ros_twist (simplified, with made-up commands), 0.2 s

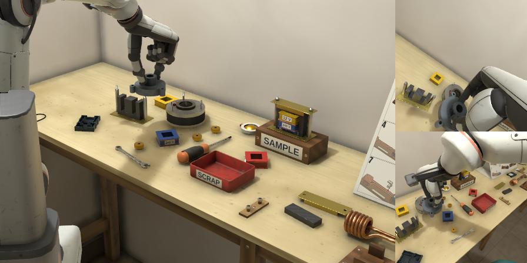R 595 -279 170, 3 0 -100, 67 -74 2, 16, tips 21 40 176, 22 91 178, 10 64 89, -14 60 80, -31 59 72. Base. Camera -1066 -263 799, 90 -8 -43, -8 -100 1

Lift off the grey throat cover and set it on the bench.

twist: {linear: {x: -0.053, y: 0.203, z: -0.019}, angular: {x: 0.02, y: 0.02, z: -0.96}}
gripper: {position: 0.000}
thumb: {thumb_x: 0.000, thumb_y: 0.000, thumb_z: 0.000}
index: {index_x: 0.000, index_y: 0.000, index_z: 0.000}
middle: {middle_x: 0.000, middle_y: 0.000, middle_z: 0.000}
ring: {ring_x: 0.000, ring_y: 0.000, ring_z: 0.000}
little: {little_x: 0.000, little_y: 0.000, little_z: 0.000}
cmd_vel: {linear: {x: 0.000, y: 0.000}, angular: {z: 0.00}}
